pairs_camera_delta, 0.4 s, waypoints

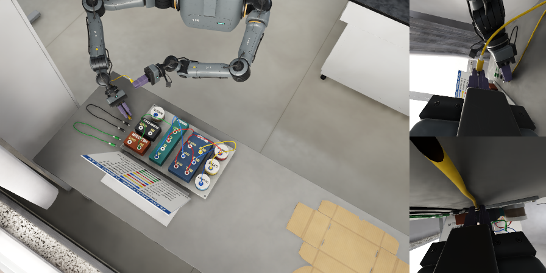R -391 -111 1656, 50 82 27, 77 -57 30, 12. L -335 -253 1588, -78 55 -29, -5 42 91, 4. Base. Camera 2249, 4 -42 -91

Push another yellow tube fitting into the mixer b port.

R: position x=+12 y=-30 z=-83 rotation rx=+11.5 ry=+15.5 rz=+7.2 grip=-12 | L: position x=+42 y=+10 z=-32 rotation rx=+9.7 ry=-6.4 rz=+3.7 grip=-4 | base forward=+0 left=+0 turn_left=+0.0
